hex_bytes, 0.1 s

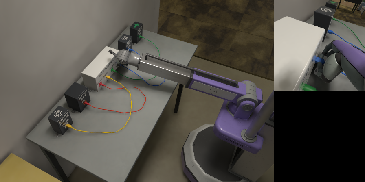R -123 1121 1197, -43 90 10, 46 12 88, 0, tips 15 36 104, 19 59 104, 7 33 70, -8 28 65, -17 31 57. Base. Camera 1156, 0 76 65, 100 0 0

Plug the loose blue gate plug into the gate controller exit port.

7E27FF7EB800800800FF8800800800800800800800800800800800800800800800800800800
